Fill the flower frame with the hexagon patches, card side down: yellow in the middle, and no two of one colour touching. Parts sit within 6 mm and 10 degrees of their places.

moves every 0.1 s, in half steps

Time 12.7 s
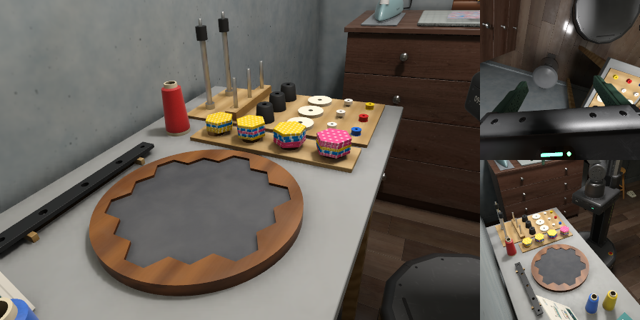C530 R614514498500600500489500401110e630407420

R499498497500500500495
R492500489
R479504475
R461510454500500500495
R444518436
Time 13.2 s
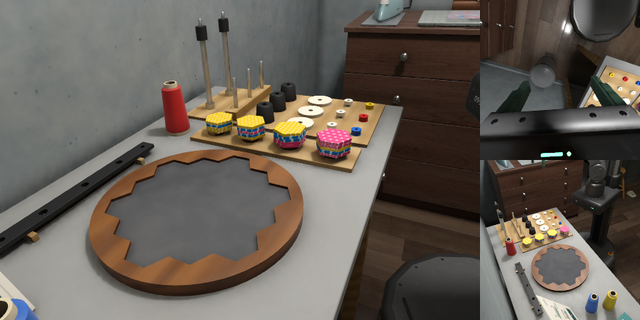C530 R608515491500600500489500401102e629407417

R432522424500498500495
R429526421
R427526420500496500495
R427526420
R428524418499498502495
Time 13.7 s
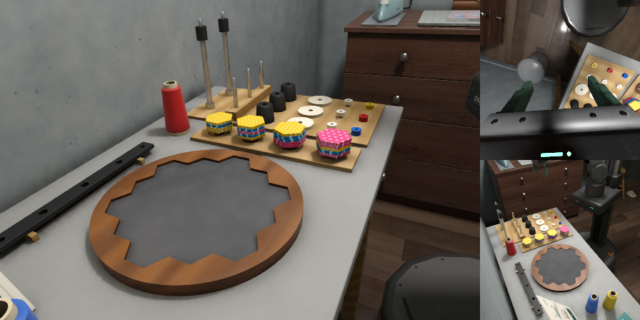C530 R589522470501600500491500400087e625405409

R428524418499498502500
R427524420499496502495
R427524420
R427524420499498502495
R427524420499496502500
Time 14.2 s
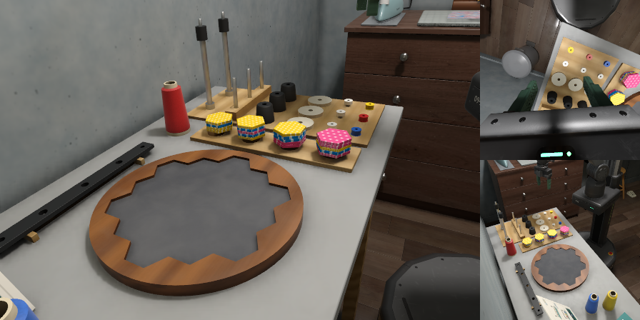C530 R569529449500600500494500400077e618406404

R427526420500496500495
R427528420
R427528420499498502495
R427530420
R429532421499498502500
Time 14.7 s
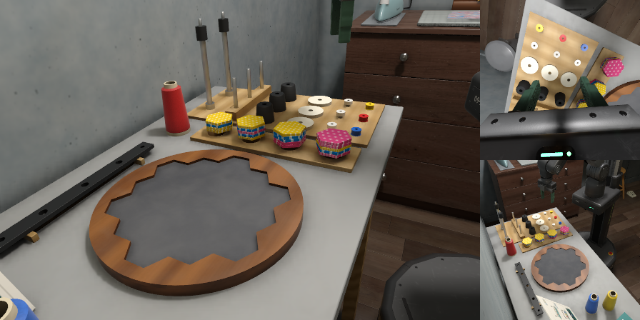C530 R549537427501600501496501400067e605409399

R428534422499496502500
R429540425
R431544426499498502500
R434552428499498502497
R439558433499496502500
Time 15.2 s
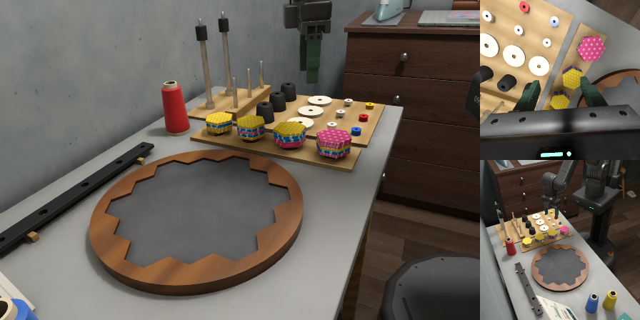C530 R533548409500600501498501400067e588417391

R447566442
R459570455
R474562472
R489546487
R497528496
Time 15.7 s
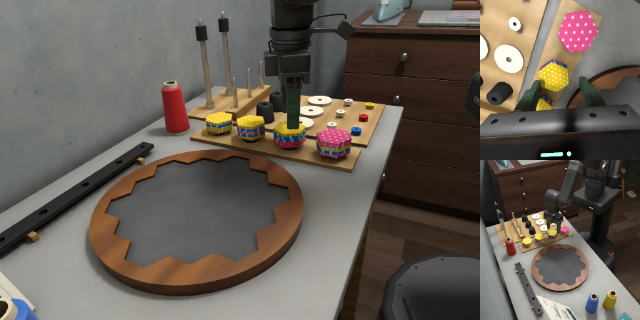C530 R523565398500600500499500400064e572428385

R500510500500498500500
hold
hold
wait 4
R504498500
hold
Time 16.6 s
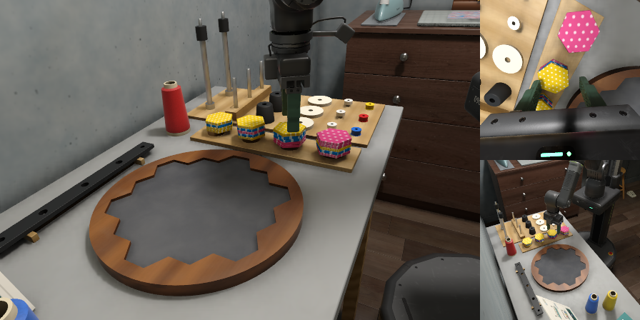C530 R523566398500600500500500400064e571429385

R502498501
hold
hold
R501502507
R501506514
R501508514
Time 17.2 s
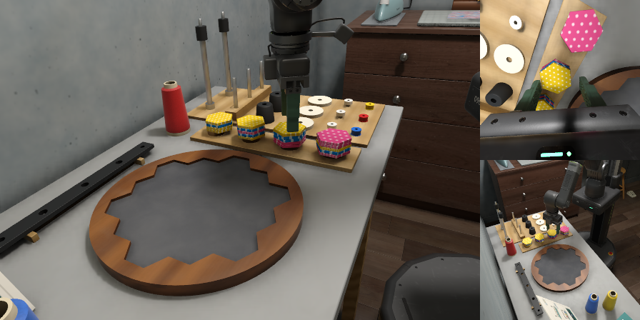C530 R523567400500600500500500400064e570430386

R501510510500498500500
R502512505
R503514504500500500495
R502510501
R503506499
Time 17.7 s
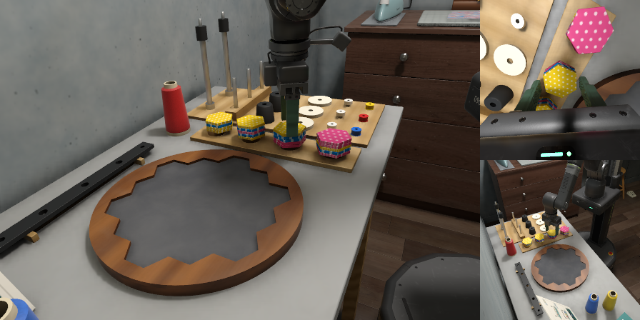C530 R523570401500600500501500400064e568432386

hold
R503500499499500502495
hold
R502498501500500500495
hold
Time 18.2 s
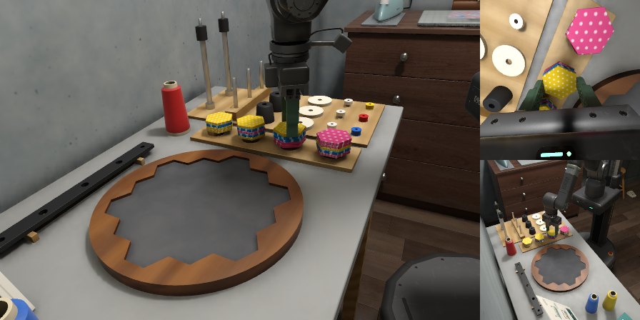C530 R523570401500600500501500400055e568432386

R500498500500500500495
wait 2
R501496498
R497482494
R487468486500498500500
R467462464500492500500
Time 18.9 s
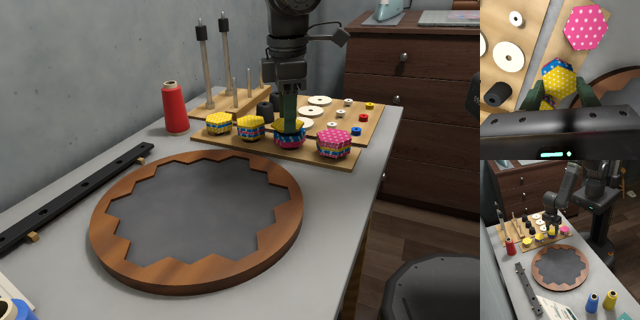C530 R521567399500600500502500400054e570430386

R445464443500486500500
R430472428500476500500
R426484423500468500500
R424494422500466500500
R424500422499466502500
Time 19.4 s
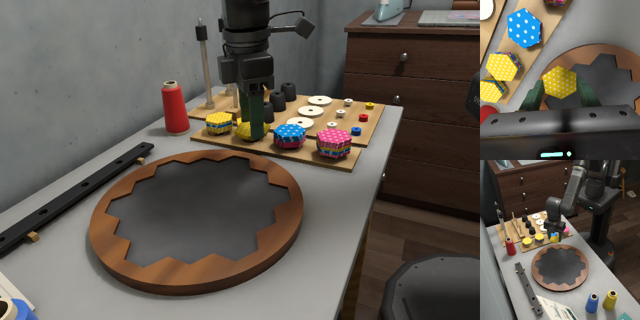C530 R503561381501600501525501403054e566435375

R425508425499466502500
R426514426499468502500
R434522432498474499500
R445528443498480499500
R464530462499490502500
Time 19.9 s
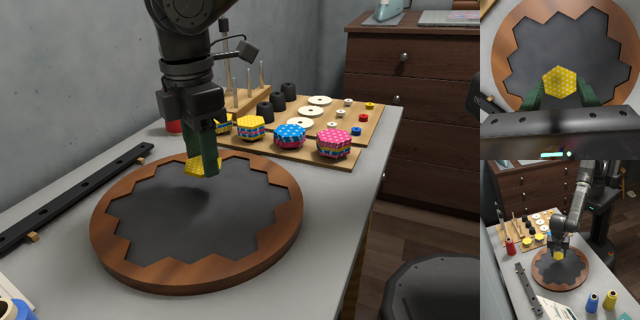C530 R483566362501600500550500413054e556450365

R483526482
R496514495499500502500
hold
hold
hold
hold
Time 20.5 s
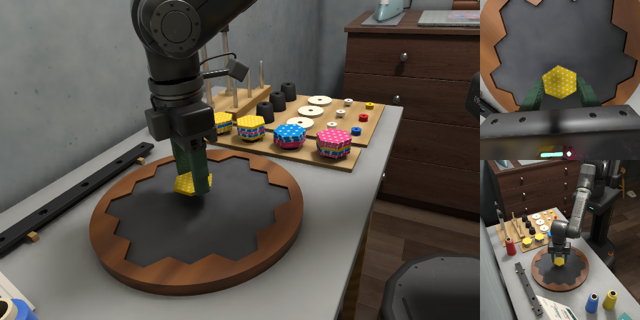C530 R481570359500600500551500414054e554454363

R502504501
R503510499
R504518497
R504522497
R503524499
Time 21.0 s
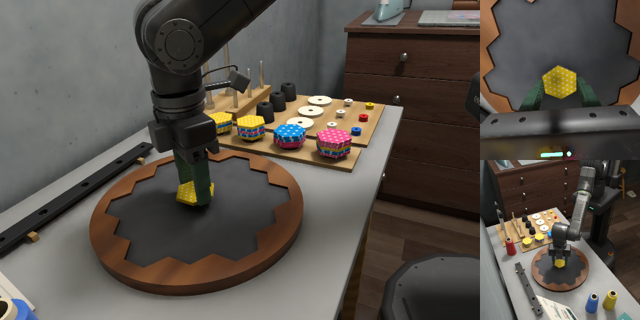C530 R481575358500600500551500414054e553456363

R502524501
R502520501
R502512501
R502504501
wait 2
R502502501500500500510
hold
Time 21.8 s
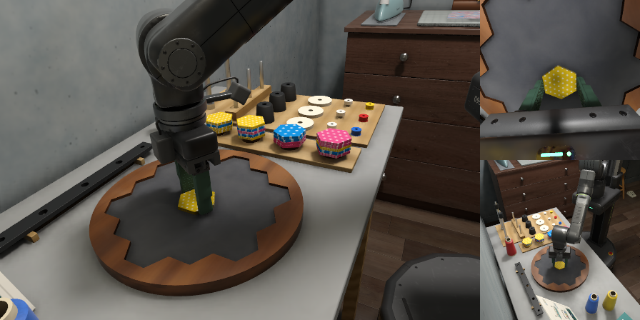C530 R481578358500600500551500414054e551459362

hold
hold
hold
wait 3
R502498501499500502495
hold
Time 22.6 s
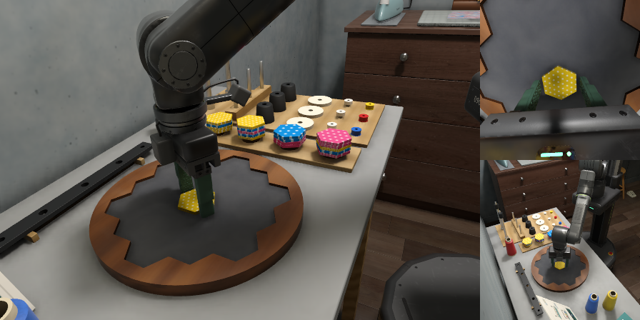C530 R481579358500600500551500414064e551459362

R501498503500500500500
hold
hold
R502498501500500500495
hold
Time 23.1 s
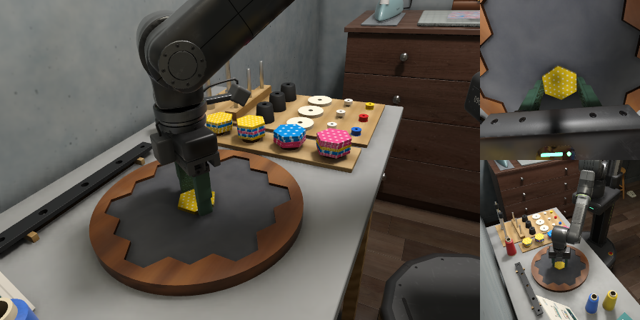C530 R481579358500600500551500414055e551459362

R502498501500500500495
hold
R502498501500500500495
R504498500
R506498501
R506498501
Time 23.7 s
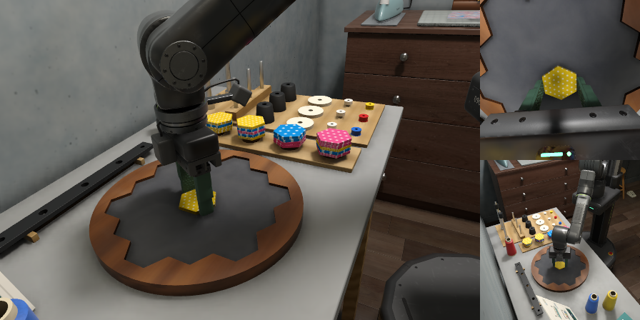C530 R482579358500600500551500414054e551459362

hold
R502498501499500502510
R502498501
R502498501500500500500
hold
hold
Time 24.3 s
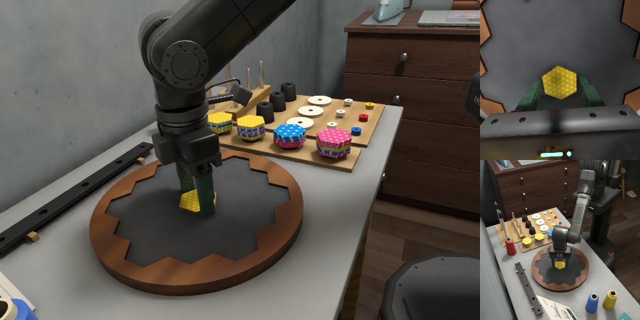C530 R482579358500600500551500414064e552459362

R504498502
hold
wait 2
R504482502
R508462507
R522444523500494500500
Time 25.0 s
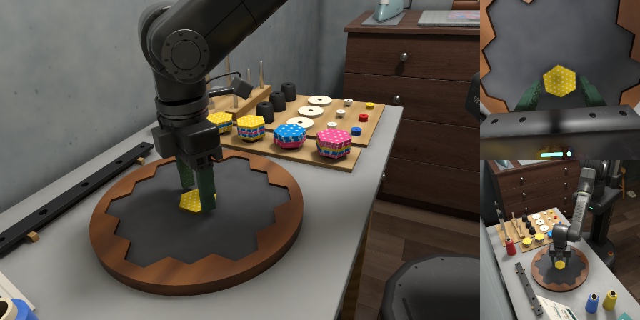C530 R482575359500600500551500414064e553456363

R536434538500490500500
R551440553500484500500
R561452565500478500500
R568468571500476500500
R572478573500476500500
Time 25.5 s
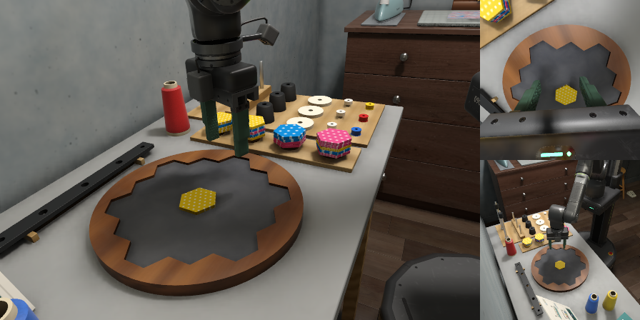C530 R494562371500600500562500422064e564439372

R572488573501476498500
R571494575501476498500
R571504575500476500500
R570512572500478500500
R563520564500482500500
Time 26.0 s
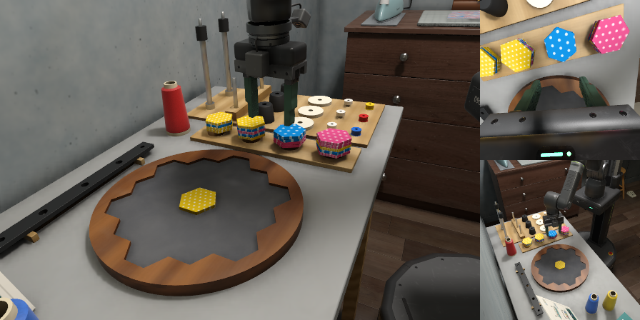C530 R515561393500600500580500439064e571429382

R550526550500486500500
R533528532
R518526517
R510514507
hold
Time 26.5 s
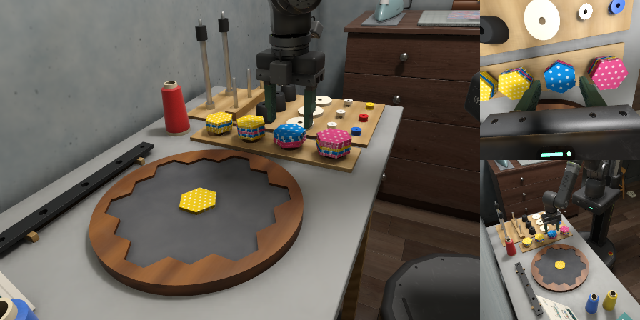C530 R523568401500600500583500445064e570430387

hold
hold
hold
R500500500
R500504500500498500500
R501510498500496500500
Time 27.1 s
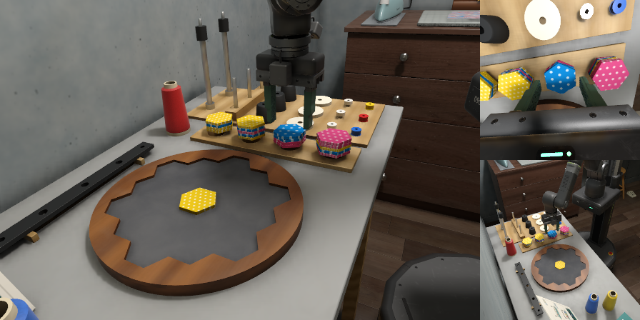C530 R523568401500600500584500445064e569431387

R503514499500496500500
R503514499500496500500
R502510501500498500495
R502506501
R502504501
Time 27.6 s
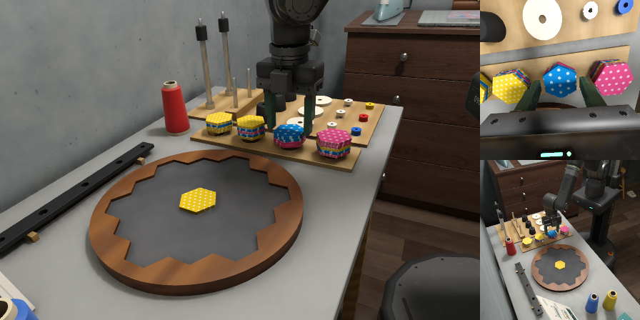C530 R523572401500600500585500447064e567433387

hold
hold
hold
R503498499500500500495
hold
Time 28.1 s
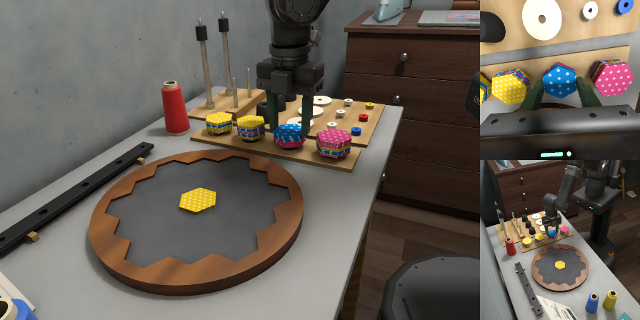C530 R523572401500600500585500447055e567433386

R500498500500500500495
hold
R502500501500500500495
hold
hold
R495482493
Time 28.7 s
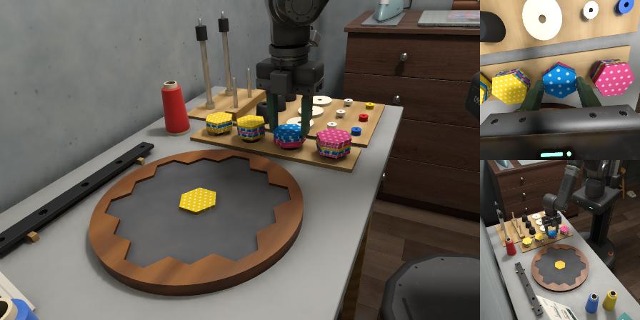C530 R523572401500600500585500447054e567433387

R485466481
R465462456500504500500
R445466434500510500500
R434476421500518500500
R429484416500524500500
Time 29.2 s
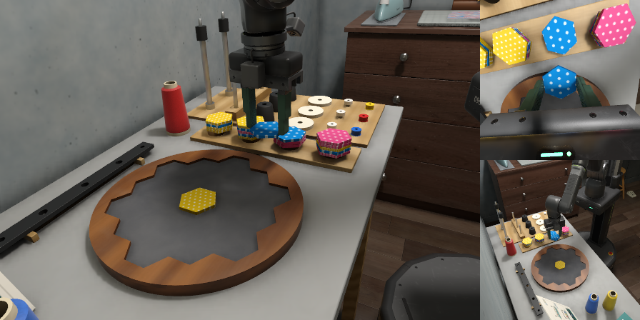C530 R509563385501600500579500439054e568432379

R428492415499526502500
R428498415499524502500
R429504416499524502500
R428508418500526500500
R428514418500526500500
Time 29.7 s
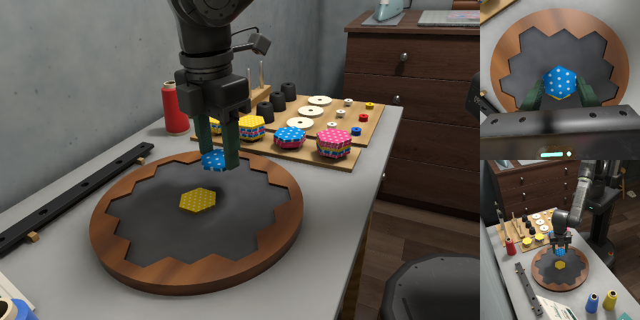C530 R489564362501600501562500422054e560444367

R430520419499524502500
R437528427499518502500
R448534440499514502500
R467534460
R484528480
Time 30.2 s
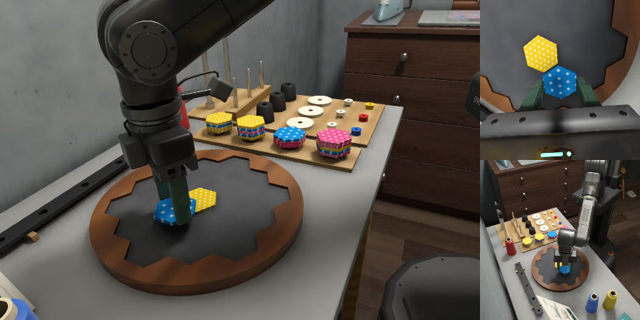C530 R475573346500600501551500414054e552461357

R496516495
R500504500
hold
hold
R504506502
R504512502
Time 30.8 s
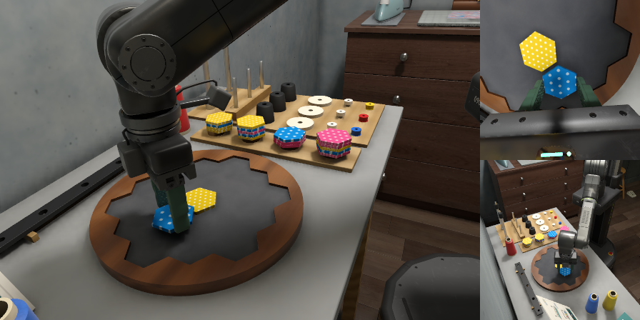C530 R475575346500600500551500414054e551464356

R502512501
R501506503
R503504504
R503502504
R502502501
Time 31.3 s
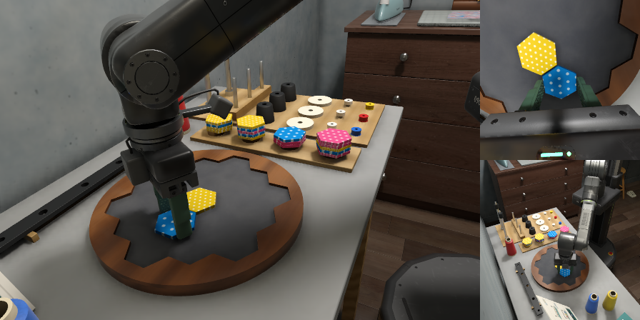C530 R475578346500600500551500414054e550465356

R502502501
hold
hold
R502500501500500500510
hold
hold
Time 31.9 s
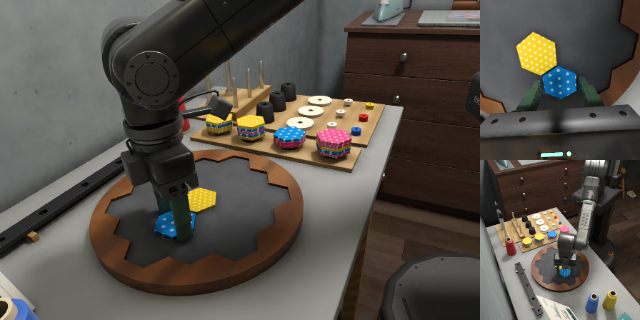C530 R475578346500600500551500414064e550465356

hold
hold
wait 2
R506482506
R509464512500502500500
R523446529500506500500
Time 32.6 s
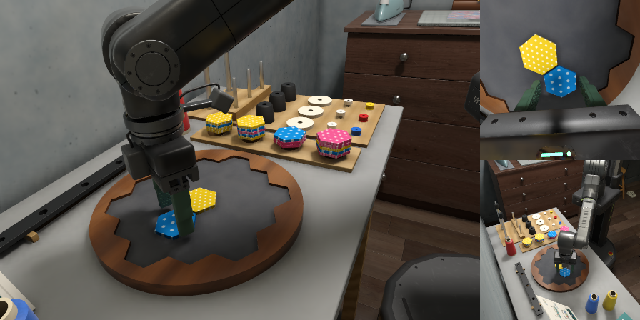C530 R476575347500600500551500414064e551462357

R541442547500510500500
R555448562500514500500
R564460571500518500500
R566472575500520500500
R567478577500522500500
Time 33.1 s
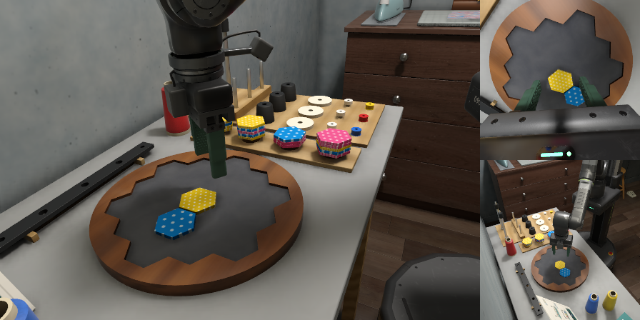C530 R490563363500600500538500408064e561444366

R567486577501522498500
R569492578501520498500
R569498578500520500500
R569502578500520500500
R569508578500522500500
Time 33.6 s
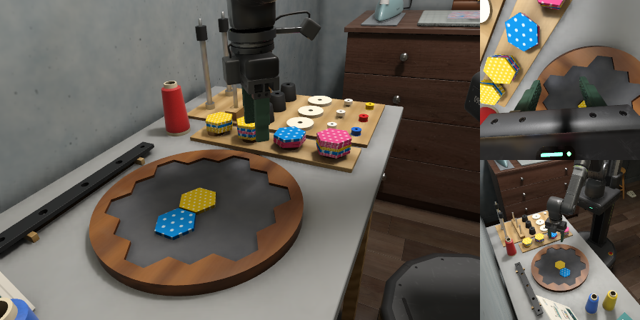C530 R508561384500600500519500402064e568432377

R566514575500520500500
R560520566500516500500
R547526555501512498500
R532526538
R517522518
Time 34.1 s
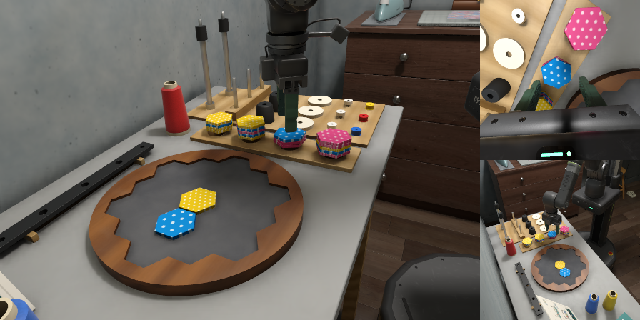C530 R522567400500600500506500400064e570430386

R510512507
R504504502
hold
hold
R501506498
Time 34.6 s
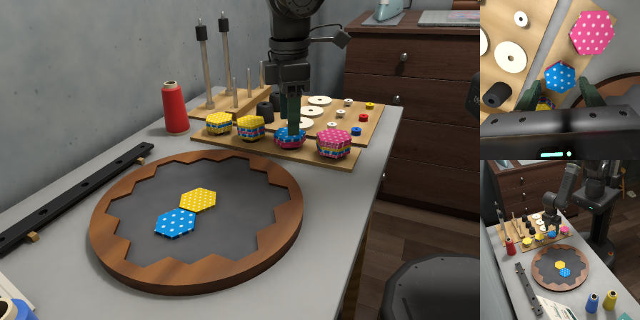C530 R523569401500600500506500400064e569431387

R501514498
R503516499
R502512501500500500495
R502508501
R500506500
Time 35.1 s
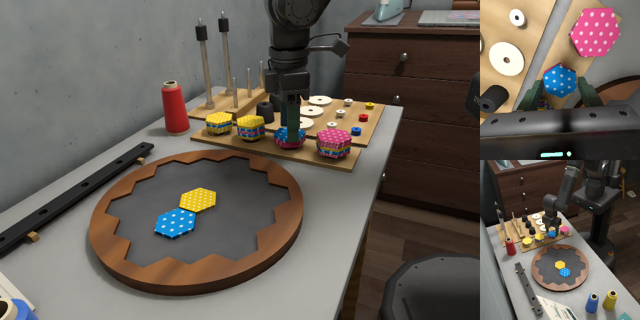C530 R523573401501600500506500400059e566434386

R503502499499500502495
R503500499
R502498501500500500495
hold
R502500501500500500495
R503500499
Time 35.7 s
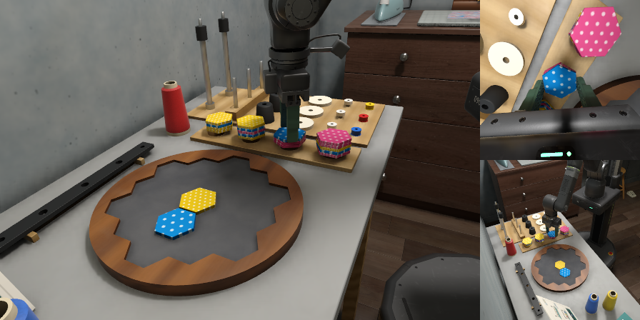C530 R523573401500600500506500400054e566434386

hold
hold
hold
R498484495
R493470487
R480462466500494500500
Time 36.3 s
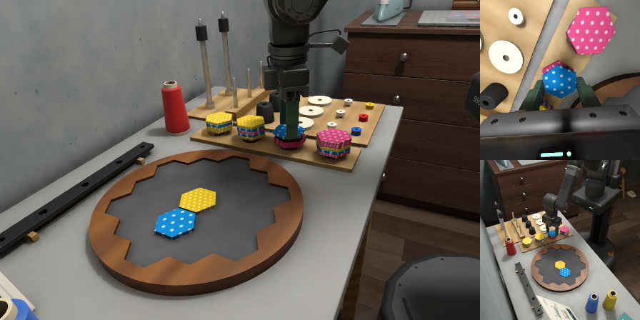C530 R522570400500600500506500400054e568432386

R465462442500486500500
R454472425500478500500
R451484419500472500500
R449496418500468500500
R449502418499468502500
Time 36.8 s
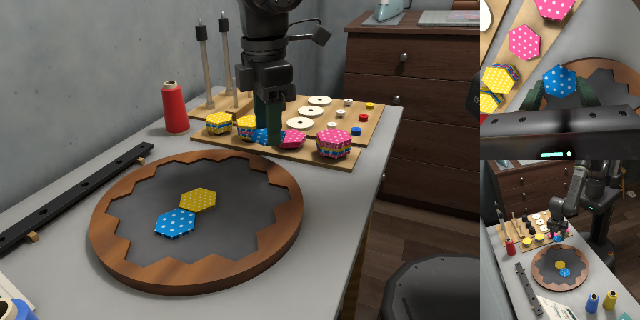C530 R510564380501600500528500404054e568434375

R449510418499470502500
R451518419499470502500
R458528431500476500500
R468532446500484500500
R481530467497490501500
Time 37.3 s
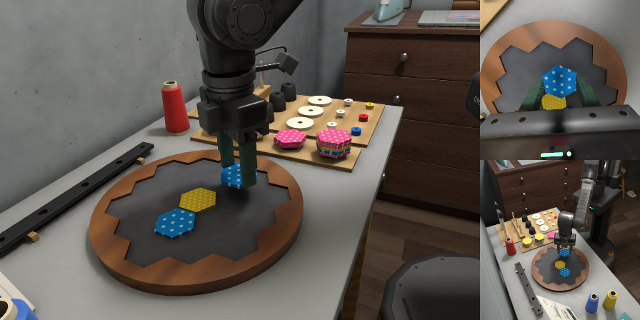C530 R497571360501600501550500413054e561444363

R492524486
R497512496499500502500
hold
hold
hold
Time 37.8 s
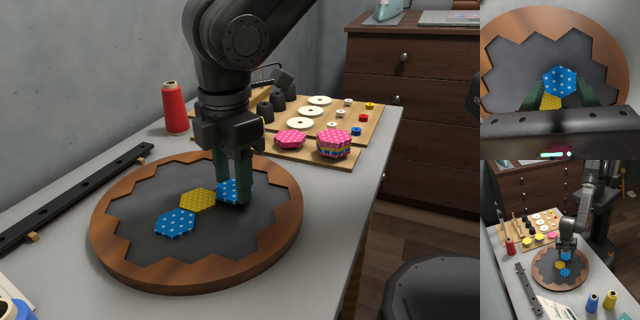C530 R496574358500600500551500414054e559447362

R501506503
R501514503
R502514501
R502508501
R502504501
